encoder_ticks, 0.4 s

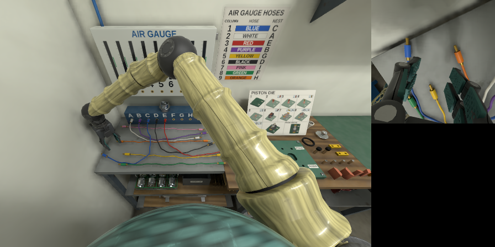R joints 112 -13 52 79 -55 -56 36, 683 310 941, 0 0 -100, 62 -78 0, 55. Torso joints 712. Base. Camera 131 -16 1564, 70 -14 -70, -19 -98 0
3321,1897,2637,2952,1423,1413,2454,55,712,0,0,2048

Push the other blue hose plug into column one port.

3334,1886,2650,2993,1395,1445,2407,55,712,0,0,2048
